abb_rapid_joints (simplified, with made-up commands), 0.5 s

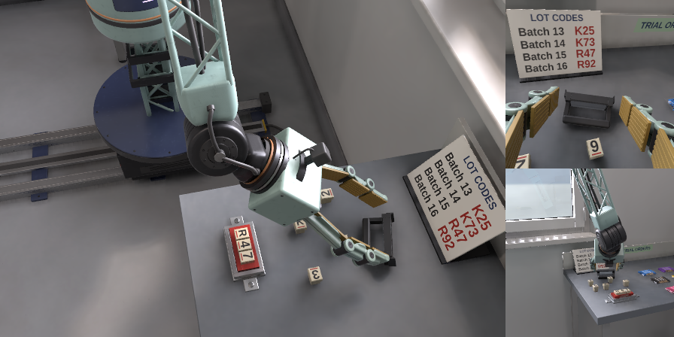R joints -7 58 100 -83 -45 28, 907 348 63, 26 74 -62, 94 -33 0, 101. Torso joints 157. Camera 1249 53 836, -54 13 -83, 21 98 1
MoveAbsJ [-7.0,58.1,99.7,-82.6,-45.3,28.5], v10, fine, tool0;
g_MoveTo 101.3;
Set_torso [157.0];

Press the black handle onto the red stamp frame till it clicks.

MoveAbsJ [-7.1,60.7,98.7,-81.0,-45.6,26.1], v80, fine, tool0;
